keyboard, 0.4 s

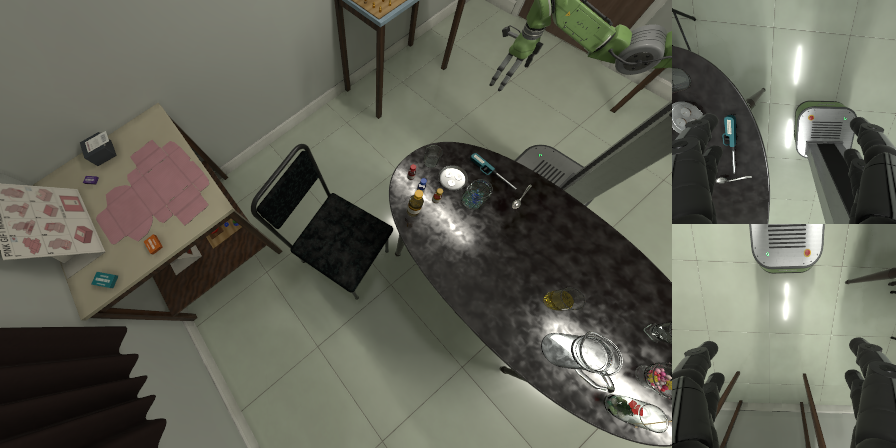R 780 802 1159, 0 100 0, -75 0 -66, 126, tips 18 -74 147, 18 74 147, -18 74 147, -18 -74 147. L 540 853 877, 0 100 0, 75 0 66, 126, tips 18 74 147, 18 -74 147, -18 -74 147, -18 74 147. Base. Camera 1092, -12 93 34, 99 13 0

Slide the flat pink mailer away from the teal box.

B 90 -5 0.4
